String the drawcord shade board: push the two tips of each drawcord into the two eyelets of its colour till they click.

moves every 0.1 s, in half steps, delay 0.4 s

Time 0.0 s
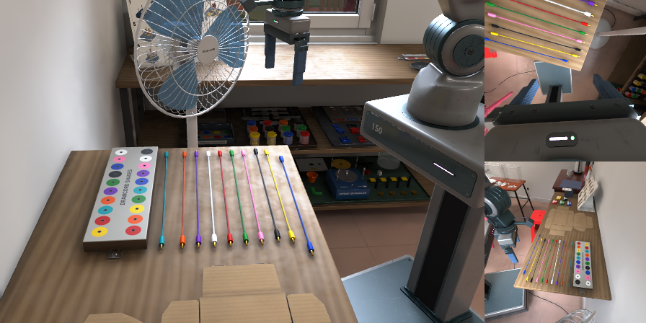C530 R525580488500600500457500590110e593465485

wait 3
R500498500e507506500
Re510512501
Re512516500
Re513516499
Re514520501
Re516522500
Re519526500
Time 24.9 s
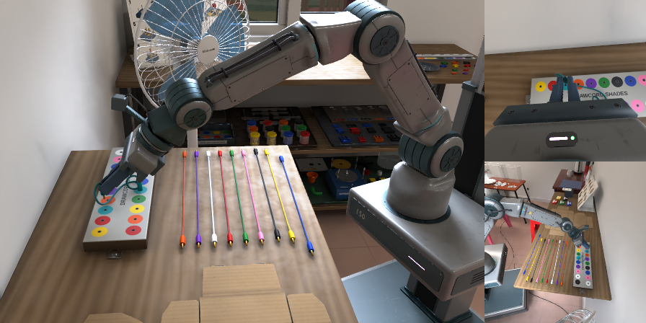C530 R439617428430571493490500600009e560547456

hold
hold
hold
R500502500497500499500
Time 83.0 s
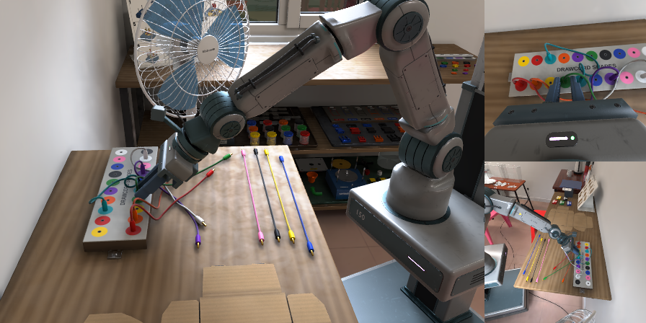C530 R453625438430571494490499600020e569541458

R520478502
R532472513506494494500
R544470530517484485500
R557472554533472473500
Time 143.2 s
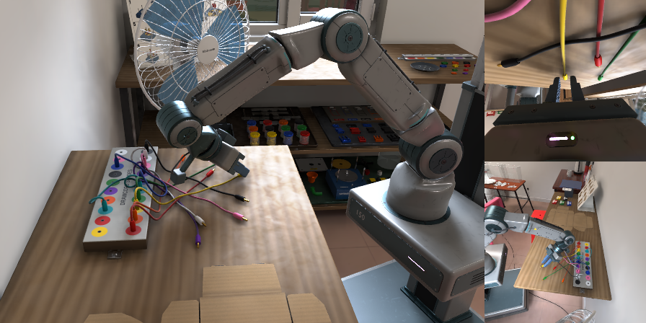C530 R504631471552571548432500573020e548553473

hold
hold
hold
hold
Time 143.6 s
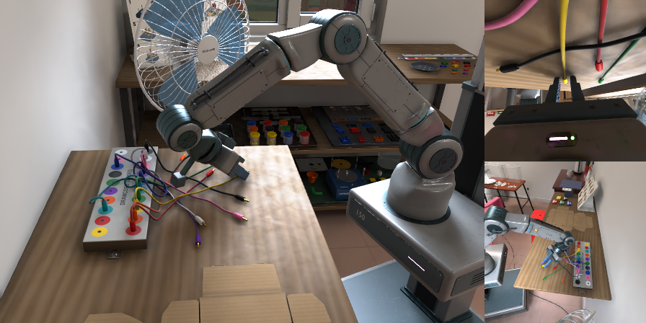C530 R504632471552571548432500573020e547554473

hold
R499502503
R498496501
R495482496498500504500
R488468488495502508500
R472460473491506520500
R452460456485512530500
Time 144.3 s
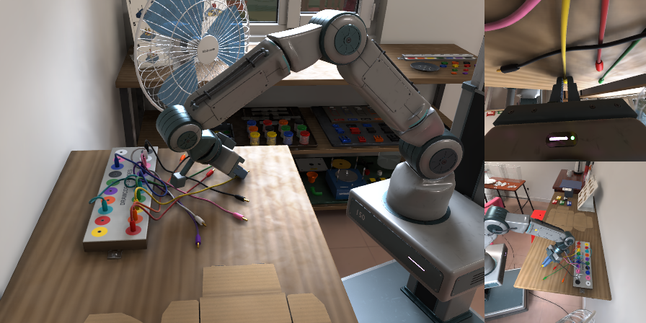C530 R504632471552570548432500573009e547554473

R434456437481516542500
R418456423476518552500
R410456414474520561500
R404458411471522564500
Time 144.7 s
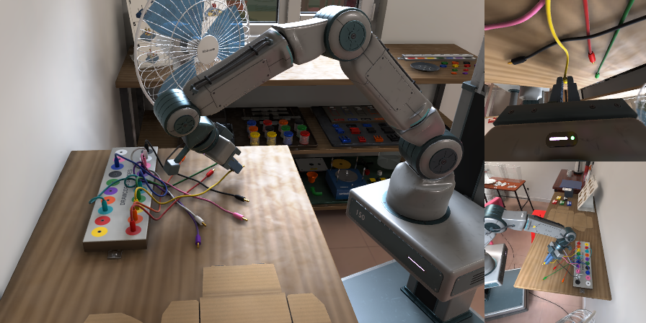C530 R500626467546577543434497575009e549552473

R400464406468524566500
R399472404468524566500
R400484406469524568500e517488490
R400492406469522568500
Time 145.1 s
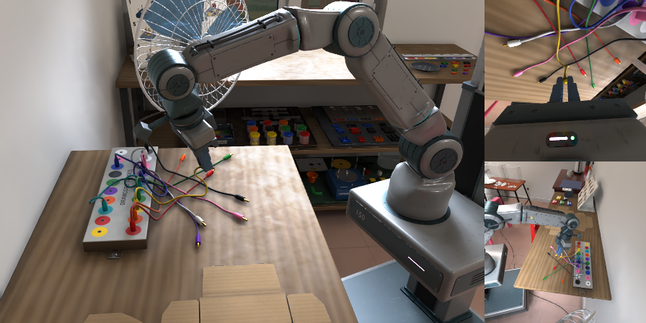C530 R483617452518595525448488585009e552549471

R405498410470520565500
R411500416471520560500
R423506428476518552500
R437512440481514542500
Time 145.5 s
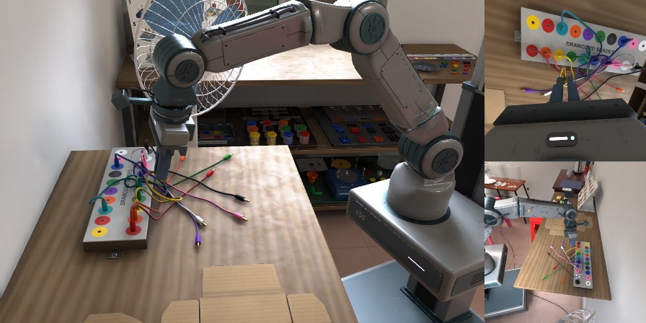C530 R462612432474597505470488595009e556547468

R461520458487508529500
R478528476493506519500
R490528492
R498528497
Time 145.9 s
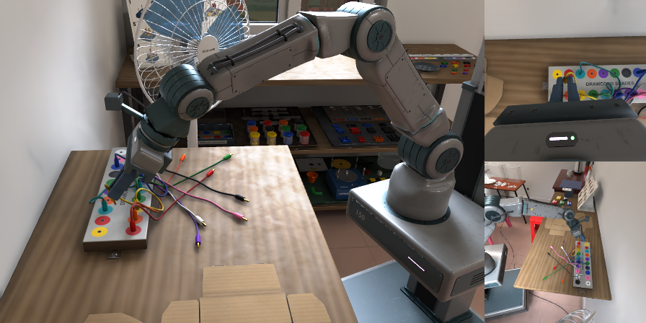C530 R444612416439579494487497599009e557548461

R499524503
R500518500
R500510500
hold
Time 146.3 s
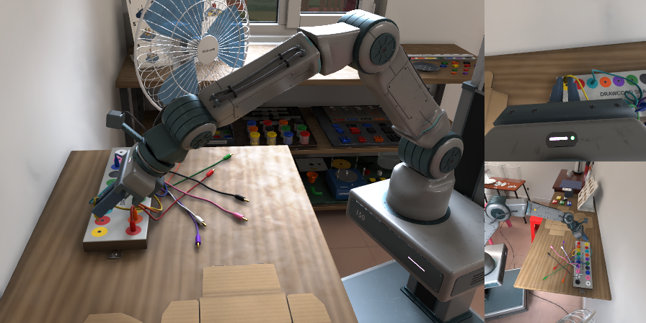C530 R440618412430571493491500600009e557551454

hold
R500500500
hold
hold
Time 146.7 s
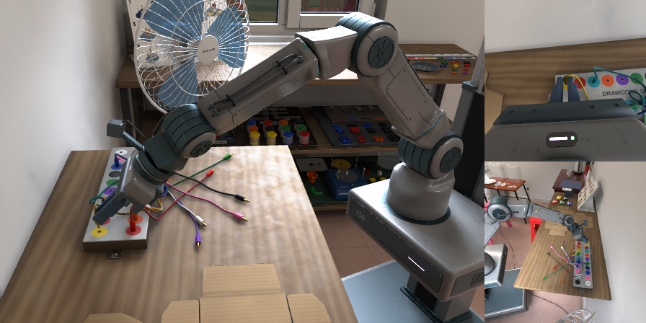C530 R440621412430571493491500600009e556552453

R500504500
R499506498
R499508498
R500508500
R501510502
R500510500
R500512500499500498500
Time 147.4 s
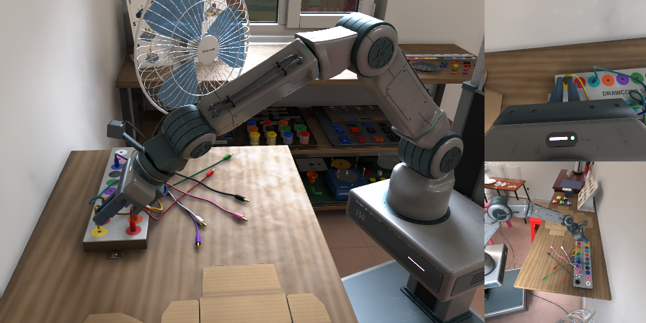C530 R440621412430571493491500600009e556552453

R500514500
R500514500
hold
hold
